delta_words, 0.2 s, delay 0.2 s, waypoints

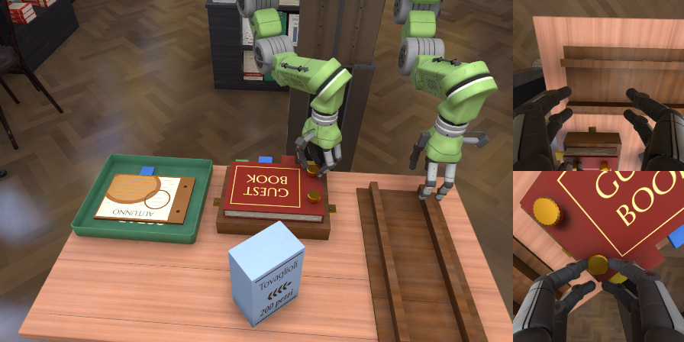R 157 673 717, 0 100 0, -71 0 70, 26, tips 18 -21 147, 18 20 147, -18 12 144, -18 -12 144. L 394 626 618, 0 100 1, -8 0 -100, 79, tips 18 48 146, 18 -48 146, -18 -48 147, -18 48 146. Base. Camera 1609, 0 69 72, 100 0 0

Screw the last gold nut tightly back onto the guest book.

R right 4 down 1 near 7 cw 27 close 15t500506498i500491497m500500500r500500500 L right 1 open 1t500500500i500500500m500500500r500500500 B500500500
